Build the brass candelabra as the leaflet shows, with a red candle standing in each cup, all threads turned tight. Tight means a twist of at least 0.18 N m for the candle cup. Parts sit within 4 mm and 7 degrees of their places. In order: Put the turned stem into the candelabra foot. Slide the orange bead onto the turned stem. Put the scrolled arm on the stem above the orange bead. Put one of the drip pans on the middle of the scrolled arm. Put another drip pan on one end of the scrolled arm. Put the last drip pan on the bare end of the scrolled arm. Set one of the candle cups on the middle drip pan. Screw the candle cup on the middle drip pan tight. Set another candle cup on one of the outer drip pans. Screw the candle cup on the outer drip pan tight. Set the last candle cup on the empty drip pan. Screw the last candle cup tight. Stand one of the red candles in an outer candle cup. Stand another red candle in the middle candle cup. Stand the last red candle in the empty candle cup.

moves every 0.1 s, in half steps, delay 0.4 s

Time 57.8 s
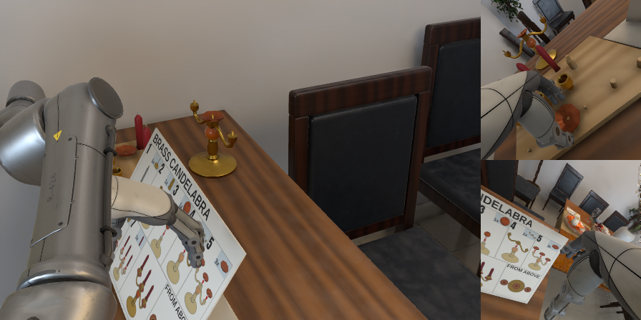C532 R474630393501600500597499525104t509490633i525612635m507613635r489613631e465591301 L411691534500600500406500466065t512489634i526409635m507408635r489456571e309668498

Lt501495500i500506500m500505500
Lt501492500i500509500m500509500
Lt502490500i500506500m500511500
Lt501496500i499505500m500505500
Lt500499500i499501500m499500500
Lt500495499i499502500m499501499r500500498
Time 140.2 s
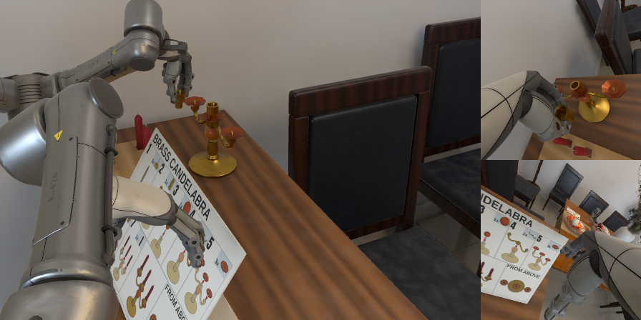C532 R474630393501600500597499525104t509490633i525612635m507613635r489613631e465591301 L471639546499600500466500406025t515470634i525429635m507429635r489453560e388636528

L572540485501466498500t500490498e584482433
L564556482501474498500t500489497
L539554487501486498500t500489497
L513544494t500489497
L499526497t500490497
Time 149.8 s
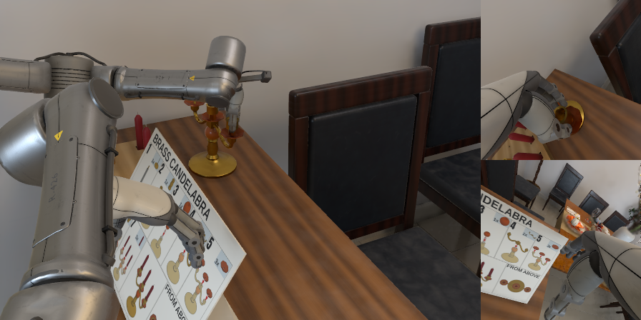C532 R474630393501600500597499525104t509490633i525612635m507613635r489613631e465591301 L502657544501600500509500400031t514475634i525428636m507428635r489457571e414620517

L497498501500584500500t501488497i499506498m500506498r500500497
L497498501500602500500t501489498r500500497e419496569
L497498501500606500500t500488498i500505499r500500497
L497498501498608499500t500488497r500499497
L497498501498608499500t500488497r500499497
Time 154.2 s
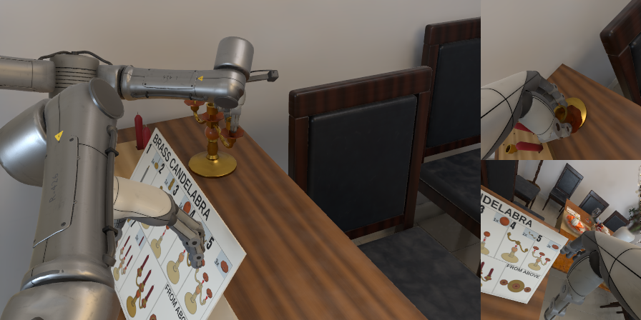C532 R474630393501600500597499525104t509490633i525612635m507613635r489613631e465591301 L501657543500600500517500401029t515473634i526429635m507428635r489456571e416618515

L497498501497606501500t500489498r500500497
L497498501498606499500t500489498r500499497
L497498501498608499500t500489498r500499497
L497498501498608499500t500489497r500499497
L499500502498606499500t500489497r500499497
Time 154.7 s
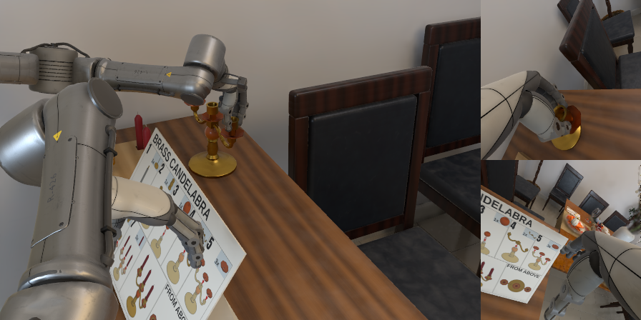C532 R474630393501600501597499525104t509490633i525612635m507613635r489613631e465591301 L502657543500600500449500414025t515471634i525431635m506429635r489456566e399619530

L499500502498602499500t500489497
L499498502498598499500t500489497r500499499
L500498500497582498500t499489498r500499499
L501498498497560498500t500492498i500503499m500503499
L501498498498534499500t500497500i500501500m500501500
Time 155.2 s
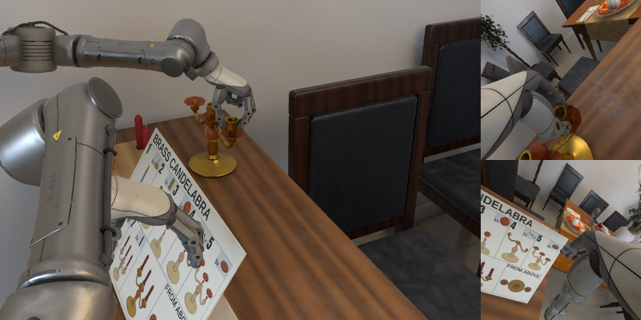C532 R474630393501600500597499525104t509490633i525612635m507613635r489613631e465591301 L501657543499600501400499496025t515471634i525431635m506430635r489455562e388611540

L501498498500510500500t500500499i500499500m500499500r500501501
L500498500500482500500t500500499
L499498502500456500500i500498500m500498500
L497498501500430500500t500499500m500498500
L497496498501410498500t500501500i500498500m500497500e460530514
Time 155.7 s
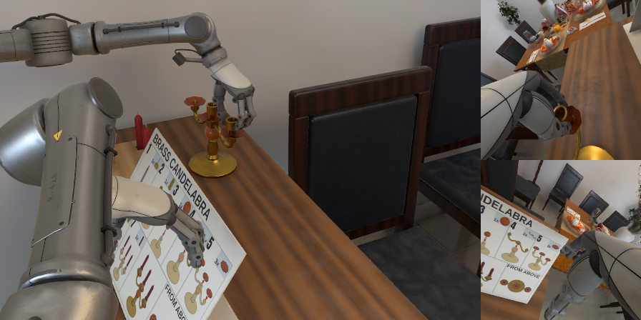C532 R474630393501600500597499525104t509490633i525612635m507613635r489613631e465591301 L501657543500600500417500556025t515472634i526431635m506430635r489454560e398606535

L497496493501400498500
L499496494501396498500t500501500
L499498497501394498500i500498500m500499500r500501502
L501498498501394498500r500501505
L499500497503394499500i500498500m500499500r500501506
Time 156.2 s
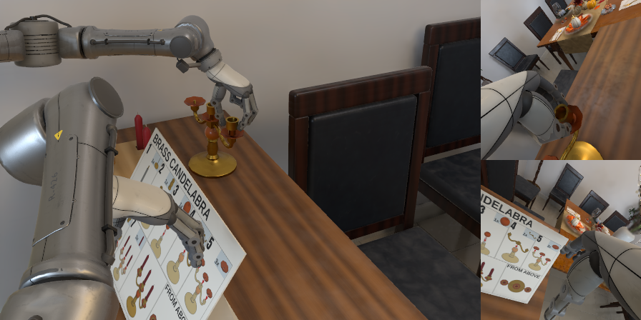C532 R474630393501600500597499525104t509490633i525612635m507613635r489613631e465591301 L501657544499600500401499512030t515473634i526428635m506427635r489455561e389609539

L498498499502392501500r500501506
L497496498501392503500e592504431
L498496496502396504500i500501500r500500504
L498496496503414502500t500501500i500504500m500504500r500500503
L496498495502438504500
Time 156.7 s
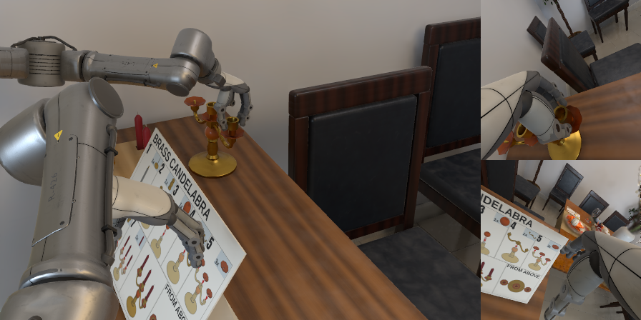C532 R474630393501600500597499525104t509490633i525612635m507613635r489613631e465591301 L501657543501600499435500424033t515474634i526425635m506425635r489456565e395619533

L494498498501464503500i500504500
L494498498501488503500t500500501i500499500m500499500
L496498500502516501500t500495500i500501500m500501500r500500499e492496512
L498498499500542500500t501490499i499503499m500504499r500500497
L498500499500570500500t501487497i499506498m500506498
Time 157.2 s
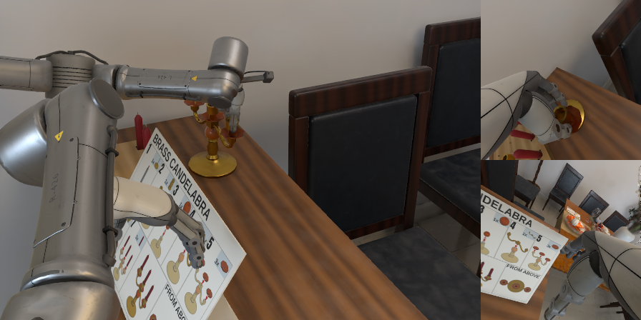C532 R474630393501600500597499525104t509490633i525612635m507613635r489613631e465591301 L501657543501600500512500401031t514475634i526428635m506428635r489457571e415619517

L498498499500592500500t501489498i499506499r500500497
L497498501500604500500t500490497m500505498r500500497e420490568
L497498501498608499500t500490498m500505499r500500497
L497498501498608499500t500489498r500500497
L498498499498606499500t500489498r500499497
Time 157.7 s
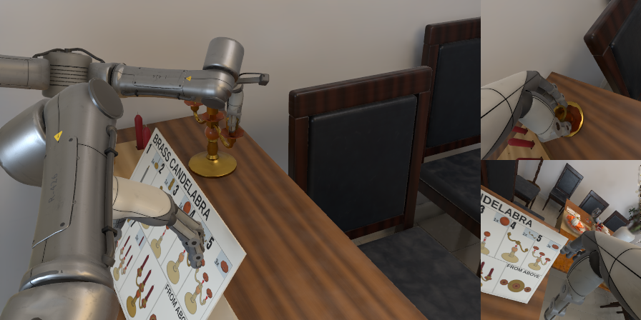C532 R474630393501600501597499525104t509490633i525612635m507613635r489613631e465591301 L502657543500600500488500401025t515471634i525430635m506429635r489457569e409619522

L498498499498606499500t500489498r500499497
L498498499498606499500t500489497r500499497
L497498501498604499500t500489497
L499498502498602499500t500489497r500499498
L500498500498584499500t500490498
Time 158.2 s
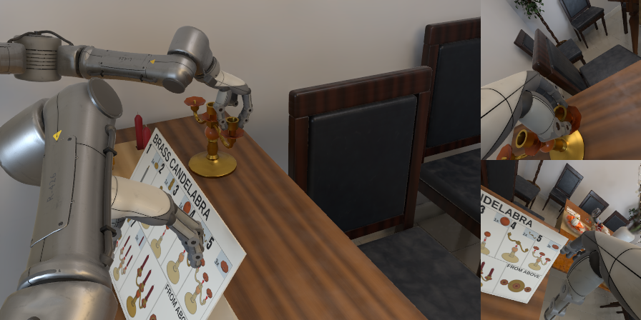C532 R474630393501600500597499525104t509490633i525612635m507613635r489613631e465591301 L501657543499600501411500454025t515471634i525431635m506430635r489456564e390615537

L501498498498564499500t500491498m500504499r500499499
L501498498498540499500t500496499i500501499m500501499
Lt500499500i500499500m500499500r500501501
L500498500500488500500t500500499
L499496502500462500500t500500499i500498501m500498501
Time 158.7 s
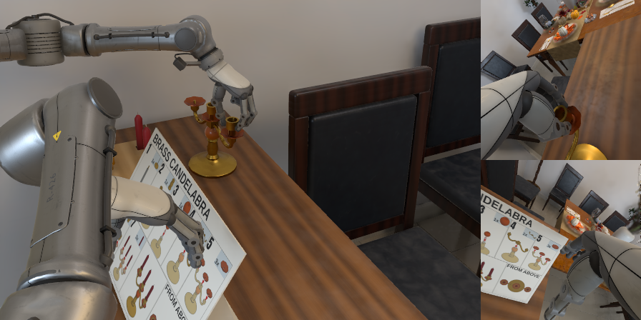C532 R474630393501600500597499525104t509490633i525612635m507613635r489613631e465591301 L501657543499600501409499542025t515471634i525431635m506430635r489455561e394607538

L497498501500434500500t500500499m500498500
L497498498500414500500t500501500i500498500m500497500e457528515
L497496493501402498500t500502501
L499496494501396498500i500498499
L499498497501394498500t500499500i500499500m500499500
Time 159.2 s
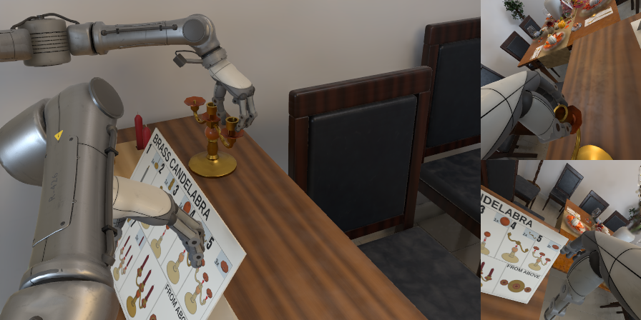C532 R474630393501600500597499525104t509490633i525612635m507613635r489613631e465591301 L501657543499600500411499546028t515473633i526429635m506429635r489455562e395607537

L501500498501392498500t500499500i500498500m500498500r500501505
L501498498503394499500i500498500r500501506
L498498499502394501500r500501506
L497498498502392501500i500499500r500500504e588508433
L498498496503394502500r500500504
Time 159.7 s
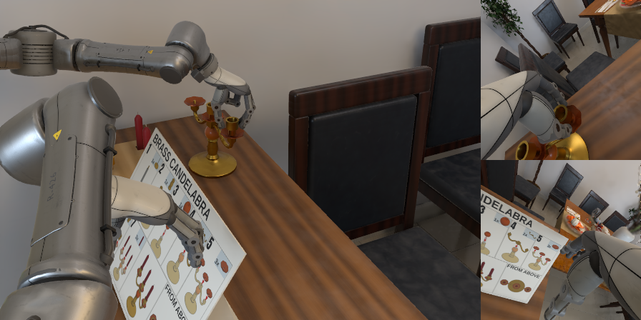C532 R474630393501600500597499525104t509490633i525612635m507613635r489613631e465591301 L501657543499600499409499459032t514475634i526427635m506426635r489455562e389614538

L498496496502410504500i500503500m500503500
L496496495501432503500i500504500m500504500
L495496497501460503500i500504500
L495498497501484503500i500504500m500504500
Lt500495500i500501500m500501500
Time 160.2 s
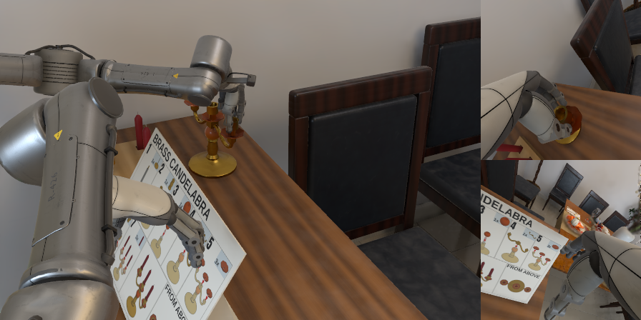C532 R474630393501600500597499525104t509490633i525612635m507613635r489613631e465591301 L501657544502600499485500401034t514475634i526425635m506424635r489457569e407619523

Lt501491498i499502499m500503499r500500497
Lt501488497i499503499m500504498
L497498498500516500500t501490498i499504499r500500497
L496498500500536500500t500490498i499506499m500506498r500500497e470502531
L496498502500564500500t500491498r500500497
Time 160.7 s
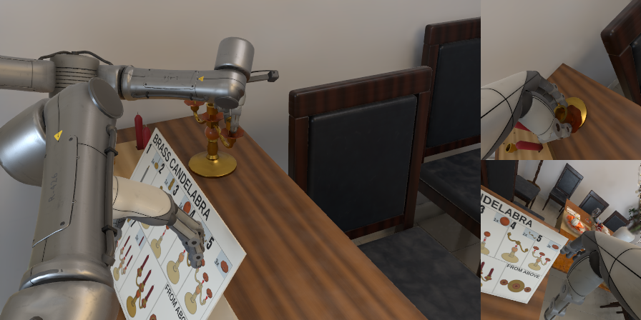C532 R474630393501600500597499525104t509490633i525612635m507613635r489613631e465591301 L501657543500600500518500402029t515474634i526429635m506428635r489457571e416618515

L496498502500588500500t500491498r500500497
L496498500500602500500t500490498i500505499r500499497e419494569
L496498500498606499500t500489498r500499497
L496498500498608499500t500489498r500499497
L497498501498606499500t500489498
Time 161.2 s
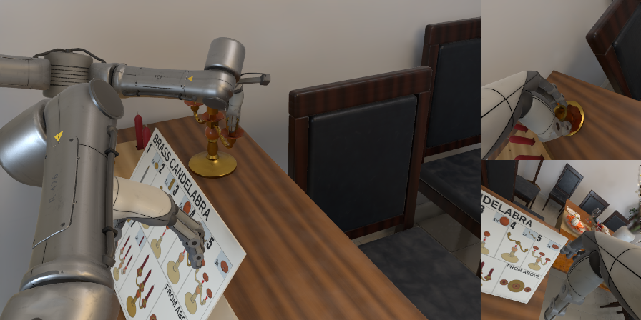C532 R474630393501600501597499525104t509490633i525612635m507613635r489613631e465591301 L501657543500600500492500400025t515471634i525430635m507429635r489456566e410619522

L497500501498606499500t500490497r500499498
L497500501498606499500t500490497
L497500501498604499500t500490497r500499499
L497500501498602499500t500490498r500499499
L498498499498590499500t500490498
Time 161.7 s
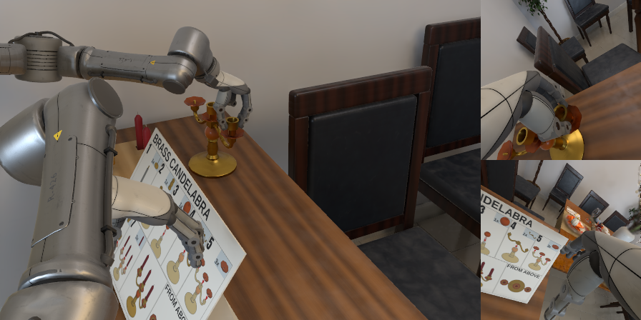C532 R474630393501600500597499525104t509490633i525612635m507613635r489613631e465591301 L501657543499600501413499451025t515471634i526430635m507429635r489455562e390615537

L498498499498568499500t500491498
L498498499498544499500t500495499i500502499m500502499
L497498498497520501500t500499500i500499500m500499500
L498498499499492502500t500501500
L498498499500468500500i500499500m500499500
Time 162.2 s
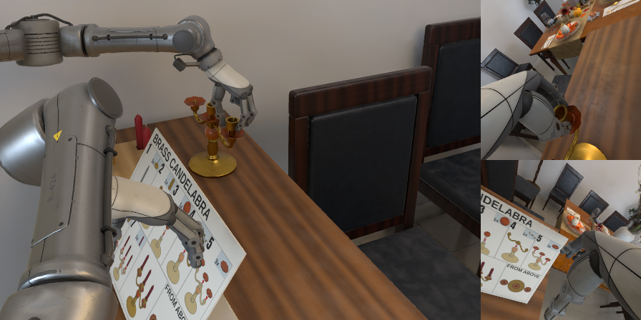C532 R474630393501600500597499525104t509490633i525612635m507613635r489613631e465591301 L501657543500600501408499540025t515471634i526430635m507429635r489454560e393607538

L497498501500440500500t500501500i500499500m500499500
L497498498500416500500t500501500i500498500m500498500e456522517
L498498496501402498500e468536505
L498496496501396498500
L499498497501396498500
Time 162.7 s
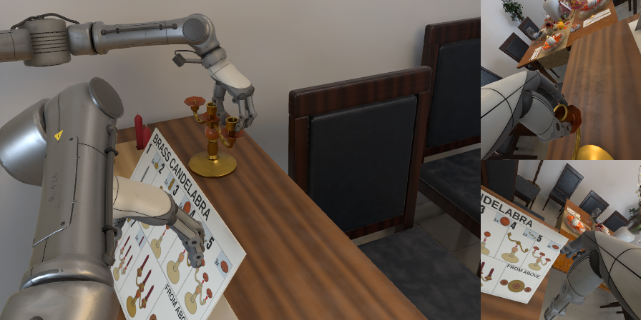C532 R474630393501600500597499525104t509490633i525612635m507613635r489613631e465591301 L501657543500600500412500548028t515473634i526428635m507428635r489454560e395607537

L501498498501394498500i500499500r500501502
L499498497503392499500i500498500m500499500r500501503
L498498499502392501500r500502506
L498498499502394501500t500501500r500502507e588508438
L498498496501394503500r500501506
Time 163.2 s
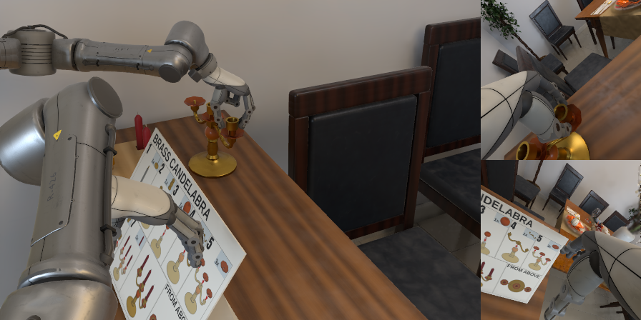C532 R474630393501600500597499525104t509490633i525612635m507613635r489613631e465591301 L501657543500600499407499463031t515473634i526426635m507426635r489454560e388614538

L498496496502404504500i500504500m500503500r500501506
L496496495502426504500i500505500m500504500e574486434
L495496497502454504500i500505500m500504500r500500502
L494498498502480501500t500499500i499500500m500499500
L496498500502506501500t500494499i499502499m500501499r500500499
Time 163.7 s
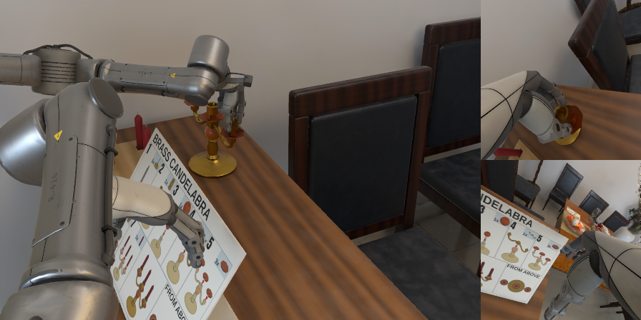C532 R474630393501600500597499525104t509490633i525612635m507613635r489613631e465591301 L501657544501600499480499402034t514474634i526424635m507425635r489456568e406620525

L496498500500532500500t501490498i499504499m500503499r500500497
L497498501499560502500t501488498i499506499m500505499
L497498501500584500500t500491498i500504499r500500497
L497498501500600500500t500490498i500505499r500500497e420494568
L497500501498606499500t500490498r500500497
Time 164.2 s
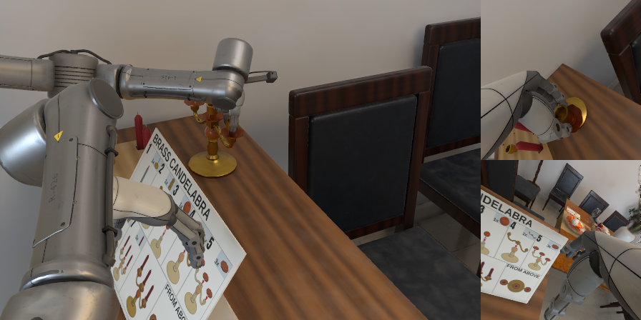C532 R474630393501600500597499525104t509490633i525612635m507613635r489613631e465591301 L501657543501600500515500401029t515473634i525428635m507428635r489457571e415618517

L498500499498608499500t500489498i499506499m500504499r500500497
L498498499498608499500t500489498r500499497
L498500499498608499500t500489498r500499497e458464535
L497500498498606499500t500490497r500499497
L497498498498604499500t500490497
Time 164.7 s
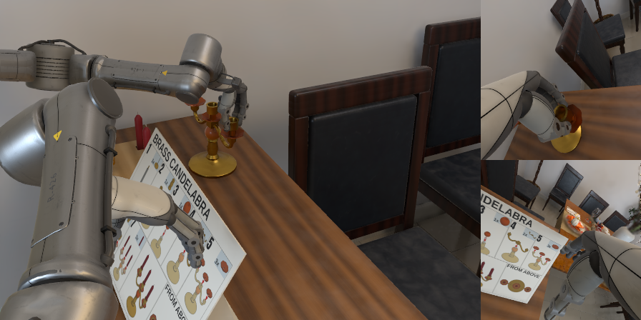C532 R474630393501600501597499525104t509490633i525612635m507613635r489613631e465591301 L501657543500600500442500418025t515471634i526430635m507430635r489457566e397618532

L498500499498604499500t500490497m500505498r500499498
L498498499498592499500t500491498
L498498496498572499500t500490498r500498499
L498498496498550499500t500495499i499504499m500503499r500499500
L498498496497526501500t500499500i500501500m500501500r500501501
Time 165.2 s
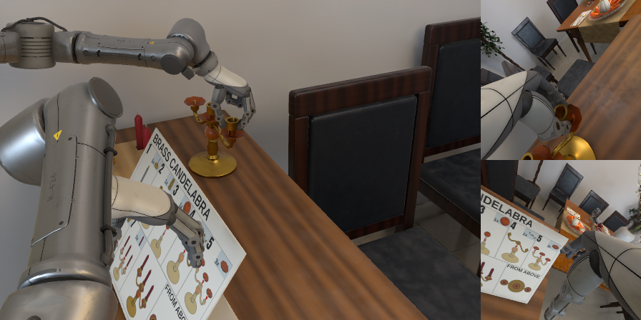C532 R474630393501600500597499525104t509490633i525612635m507613635r489613631e465591301 L501657543499600501400499503025t515470634i526429636m507429635r489455562e388609540

L497498498499498502500t500500499i500499500m500499500
L497498498502470501500t500501500i500499500
L496498500502444501500i500498500m500498500
L496498500500422500500t500501500e455522518
L497498498499406497500t500501500i500498500m500498500e464542508
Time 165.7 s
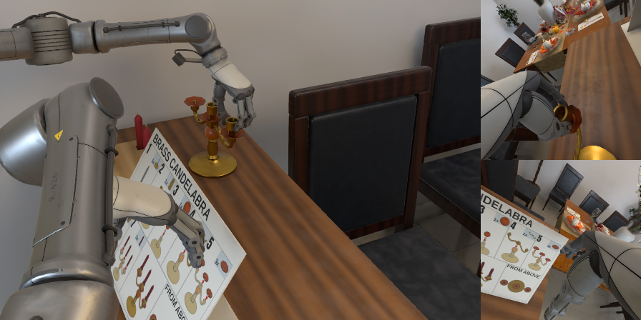C532 R474630393501600500597499525104t509490633i525612635m507613635r489613631e465591301 L501657543500600500418500557025t515471634i525430636m507430635r489454561e398605536

L499498497501398498500
L500498496501394498500
L500498496501392498500
L499496497503392499500i500498500m500499500r500501504
L500496500503394499500t500501500r500501506
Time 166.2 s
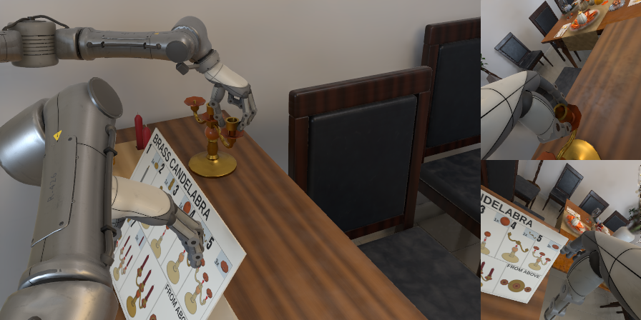C532 R474630393501600500597499525104t509490633i525612635m507613635r489613631e465591301 L501658543499600500400499505030t515473634i526426636m507426635r489455562e388610540

L499498497502394501500i500499500r500501506e585510438
L498498496502392501500r500500505
L498494496503400502500t500499501i500504500m500502501r500500504e594490425
L498496496503424502500t500501501i500507500m500504501r500500503
L497496498502450504500m500505500
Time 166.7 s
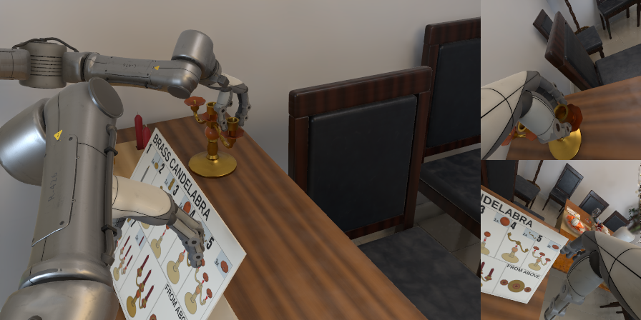C532 R474630393501600500597499525104t509490633i525612635m507613635r489613631e465591301 L501658544501600499441499419033t515473634i526424636m507425635r489456565e396619532

L495498497501476503500t500497499i500502499m500502499
L497496498500500500500t501491499i499503499m500502499r500500499
L496498500500526500500t501487497i499505498m500504498r500500497
L497498501500552500500t501489498
L497498501500580500500t501490498i499506499r500500497
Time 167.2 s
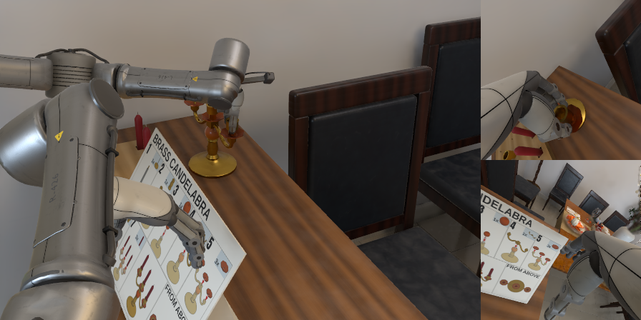C532 R474630393501600500597499525104t509490633i525612635m507613635r489613631e465591301 L501658544500600500514500401029t514474635i526429636m507428636r489457571e415618517

L497498501500598500500t500489497i499507498r500500497e422494569
L498498499500606500500t500489497m500504499r500500497
L498498499498608499500t500489497r500500497
L498496499498606499500t500489498r500499497
L497496498498608499500t500489498r500499497
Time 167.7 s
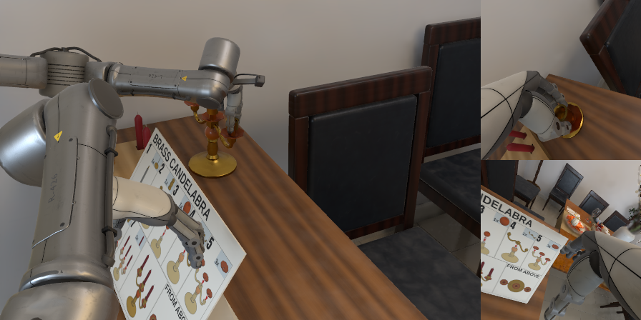C532 R474630393501600501597499525104t509490633i525612635m507613635r489613631e465591301 L501658543500600500481500402025t515471634i526429635m507430635r489456568e407619524

L497498498498608499500t500490498r500499497
L497498498497606498500t500490497
L498498499497604498500t500490497r500499498
L499498497498594499500t500491497
L498496496498576499500t500491497r500498499
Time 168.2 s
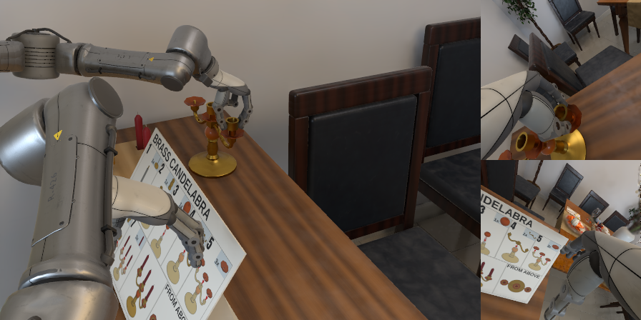C532 R474630393501600500597499525104t509490633i525612635m507613635r489613631e465591301 L501658543499600501408499462025t515470634i526429635m507430635r489456563e389614538

L498496496498554499500t500490498
L498496496498528499500t500490498
Lt500490498
Lt500489498
Lt499490498
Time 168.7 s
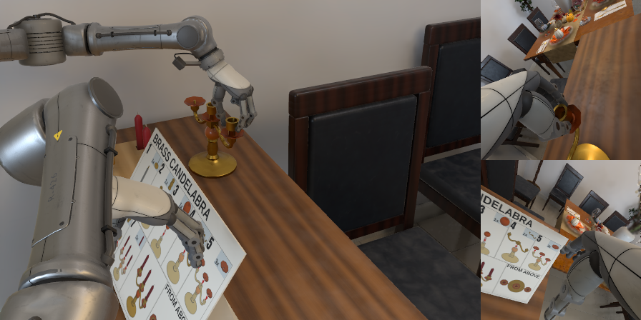C532 R474630393501600500597499525104t509490633i525612635m507613635r489613631e465591301 L501658543500600501411500546025t515470633i526429635m507430635r489454560e394607537

Lt500493498i499504499m500503499
Lt500498500i500501500m500501500
L496496495500496500500t500501500i500499500m500499500
L496498495500476500500
L498498496502452501500t500501500i500499500m500499500
L497498498502428501500i500498500m500499500
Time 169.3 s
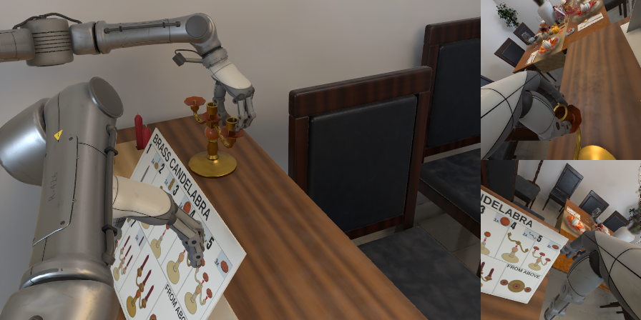C532 R474630393501600500597499525104t509490633i525612635m507613635r489613631e465591301 L501658543500600500418500557025t515471634i526429635m507430635r489453560e398606536

L498498496501412498500t500502500i500497500m500498500e462530511
L498498496499402497500t500501500i500498500
L500498496499394497500
L499498497501392498500
L499498497503394499500
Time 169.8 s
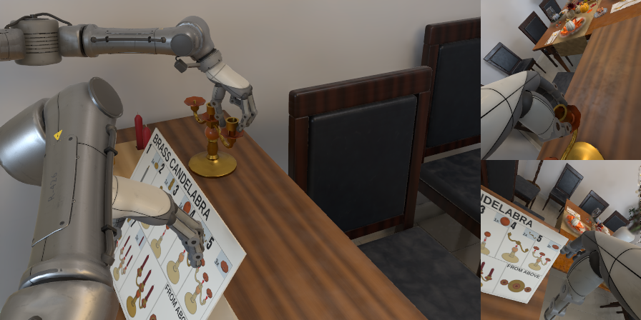C532 R474630393501600500597499525104t509490633i525612635m507613635r489613631e465591301 L501658543499600500402498519030t515473634i526427635m507427635r489453560e391607539

L499498497503394499500i500499500m500499500r500502505
L499496497502392501500r500503507e582516439
L498496499502392501500r500503507
L498496496503396502500t500498500i500502500m500502500r500501507e595494423
L496496495503416502500t501495500i500505500m500505500
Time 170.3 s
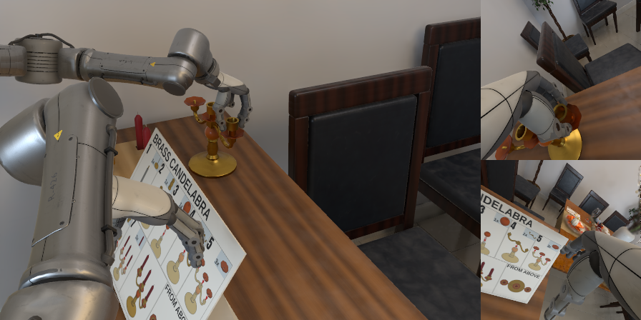C532 R474630393501600500597499525104t509490633i525612635m507613635r489613631e465591301 L501658543500600499429499430032t515474634i526425635m507426635r489453560e392617536

L497494498503440502500t501495500r500500503
L497498498502468501500t500499500i499500500m500500499
L497498498502492501500t500495499i499500500m500501499r500500499
L496498500502518501500t501491497i499503499m500504498r500500497
L497498501500544500500t501488497i500506499m500505499
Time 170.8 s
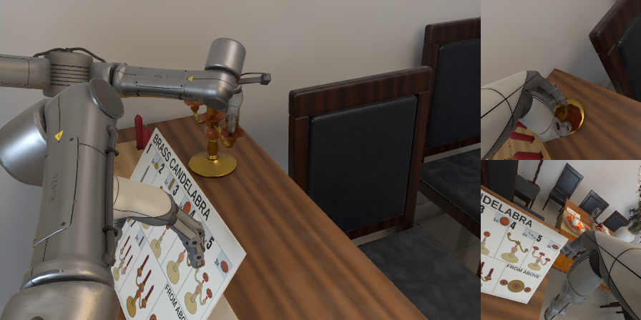C532 R474630393501600500597499525104t509490633i525612635m507613635r489613631e465591301 L501658543501600500508500400028t515472634i526428635m507428635r489456571e412619520

L497498501500572500500t500490497i500506498r500500497
L498498499500594500500t500489498i500506499m500506499r500500497e425494568
L500498500498606499500t500489497r500500497
L500498500497608501500t500489498r500500497
L499498497498606499500t500488497r500499497
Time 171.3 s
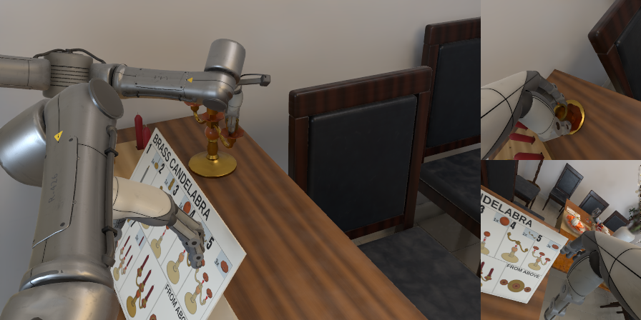C532 R474630393501600501597499525104t509490633i525612635m507613635r489613631e465591301 L501658543500600500495500400026t515470634i525428635m507428635r489456568e412619520

L500498496498606499500t500488497r500499497
L499498494498608499500t500488497m500505498r500499497
L499498494497606498500t500488497
L498498496497602498500t500489497r500499498
L498498496498600499500t500489497
